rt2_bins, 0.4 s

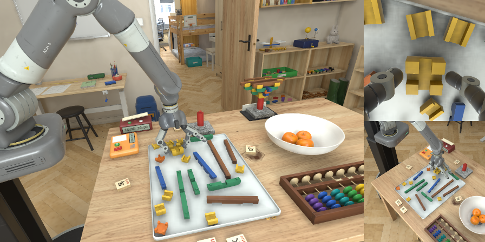R 562 -22 40, 3 0 -100, 100 -8 3, 59, tips 0 -42 176, 30 124 157, 0 40 178, -30 125 157. Base. Camera 276 -743 552, 37 81 -45, 89 -44 -7

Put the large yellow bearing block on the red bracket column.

0 128 128 122 128 128 128 155 128 128 128 128 128 128 128 128 128 128 128 128 128 128 128
